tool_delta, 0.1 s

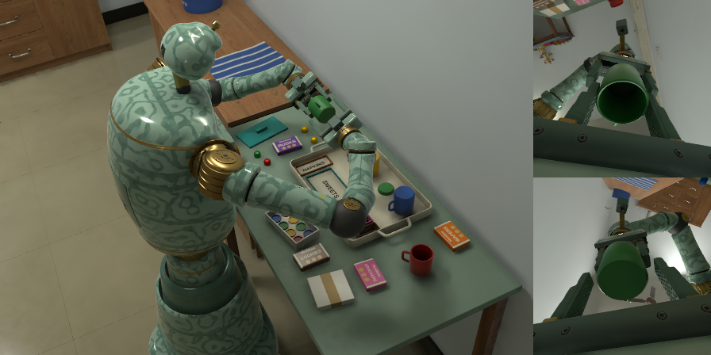R 69 1064 1428, -42 0 91, -79 50 -36, 84. L 53 1064 1463, 41 0 -91, 78 -51 36, 60. Base. Camera 2110, -7 67 74, 100 10 0

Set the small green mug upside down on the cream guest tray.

R500500500500500500500 L500500500500500500490 B500500500
